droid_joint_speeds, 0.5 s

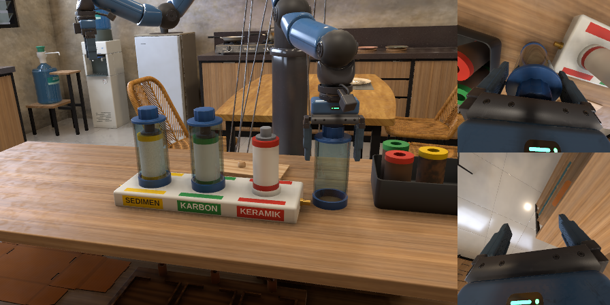R joints -7 35 79 0 -114 7, 620 -150 294, 0 0 -100, 0 100 0, 94. L joints 76 33 51 0 -84 163, 215 738 117, 0 0 -100, 86 -52 0, 94. Torso joints 830. Base. Camera 732 1419 409, -35 -88 -32, -92 39 -4

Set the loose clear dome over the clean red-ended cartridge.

[0.00, 0.00, 0.00, 0.00, 0.00, 0.00, 0.00, 0.00, 0.00, 0.01, 0.00, 0.00, 0.00, 0.27, 0.000, 0.000, 0.000, 0.000]
